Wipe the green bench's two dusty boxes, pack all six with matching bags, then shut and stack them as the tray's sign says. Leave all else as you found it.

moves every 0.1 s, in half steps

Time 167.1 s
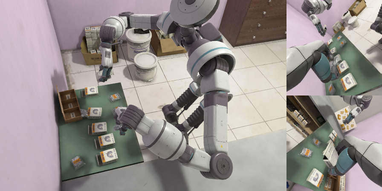C548 R442758523459591489526500404062t522518654i529601655m506601654e475745657 L476758426475597493526500404013t524466633i526418634m508446591e587755373

hold
hold
hold
hold
hold
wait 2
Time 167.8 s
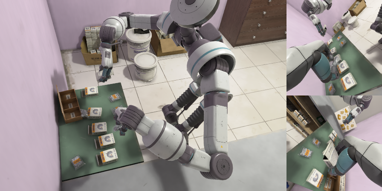C548 R442758523459591489526500404062t522518654i529601655m506601654e475745657 L476758426475597493526500404013t524466633i526418634m508446591e587755373

hold
hold
hold
hold
hold
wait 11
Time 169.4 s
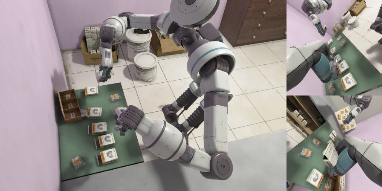C548 R442758523459591489526500404062t522518654i529601655m506601654e475745657 L476758426475597493526500404013t524466633i526418634m508446591e587755373

hold
hold
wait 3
R508504486498506490500 L510528498501500496500
R513506471498512478500 L520558498503500493500
R519510458496516470500 L530584496502500491500
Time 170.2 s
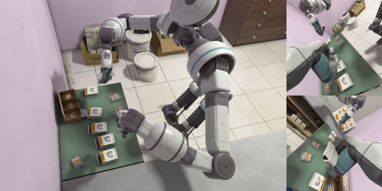C548 R444759519468594490521496402062t522518654i529601655m506601654e474747654 L479765426478597494526500404013t524466633i526418634m508446591e590756374

R520510454496518466500 L531590494502500489500
R522514453495518464500 L536596495504500487500
R520514456493518465500 L534596498504500487500
R522514455493518465500 L532596496502500489500
R522514453493518465500 L526592497502500491500
